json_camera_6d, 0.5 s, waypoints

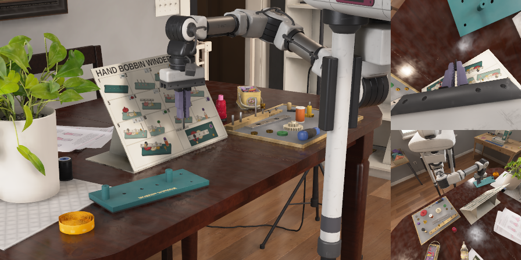R -33 -44 1723, 1 96 28, -88 15 -46, 7. Base. Camera 583, -1 -96 -27
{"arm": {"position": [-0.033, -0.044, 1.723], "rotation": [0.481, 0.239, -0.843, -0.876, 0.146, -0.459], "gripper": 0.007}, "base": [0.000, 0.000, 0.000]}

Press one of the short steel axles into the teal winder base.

{"arm": {"position": [-0.127, 0.034, 1.572], "rotation": [0.527, 0.228, -0.818, -0.850, 0.150, -0.506], "gripper": 0.000}, "base": [0.000, 0.000, 0.000]}
